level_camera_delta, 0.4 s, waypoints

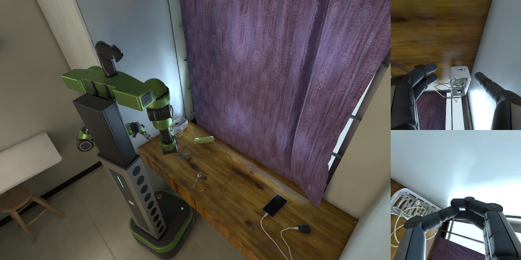R -376 980 1474, -20 48 85, 11 -86 51, 0, tips 0 -3 128, 12 0 130, -12 0 130. L -502 1138 1344, 31 89 35, -60 -10 79, 70, tips 0 44 144, 12 -43 145, -12 -43 145. Base. Camera 1279, -6 64 77, 100 9 0

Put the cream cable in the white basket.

R515560504497445438500t500498502i500504501m500504501 L500500500501500500501t500499500i500500500m500501500 B500500500
